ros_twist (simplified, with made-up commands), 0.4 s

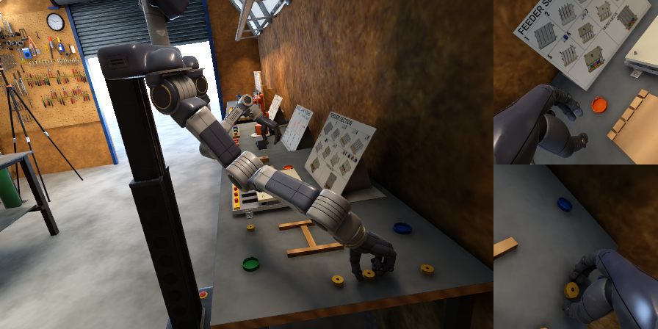R 510 -501 19, -1 0 -100, 97 26 -1, 36, tips 15 21 125, 24 72 125, 7 72 125, -10 41 66, -22 39 59. L 404 348 143, 0 0 -100, -94 34 0, 27, tips 15 -26 124, 24 -68 126, 6 -68 125, -10 -41 66, -21 -39 59. Base. Camera 254 -1033 519, 1 94 -33, 99 -5 -14

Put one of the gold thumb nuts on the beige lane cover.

right_twist: {linear: {x: -0.001, y: 0.001, z: -0.007}, angular: {x: 0.00, y: 0.00, z: 0.00}}
right_gripper: {position: 0.034}
right_thumb: {thumb_x: 0.000, thumb_y: 0.005, thumb_z: 0.000}
right_index: {index_x: 0.000, index_y: -0.006, index_z: 0.001}
right_middle: {middle_x: 0.000, middle_y: -0.006, middle_z: 0.001}
right_ring: {ring_x: 0.000, ring_y: 0.000, ring_z: 0.000}
right_little: {little_x: 0.000, little_y: 0.000, little_z: 0.000}
left_twist: {linear: {x: 0.000, y: 0.000, z: 0.000}, angular: {x: 0.00, y: 0.00, z: 0.00}}
left_gripper: {position: 0.027}
left_thumb: {thumb_x: 0.000, thumb_y: 0.000, thumb_z: 0.000}
left_index: {index_x: 0.000, index_y: 0.000, index_z: 0.000}
left_middle: {middle_x: 0.000, middle_y: 0.000, middle_z: 0.000}
left_ring: {ring_x: 0.000, ring_y: 0.000, ring_z: 0.000}
left_little: {little_x: 0.000, little_y: 0.000, little_z: 0.000}
cmd_vel: {linear: {x: 0.000, y: 0.000}, angular: {z: 0.000}}
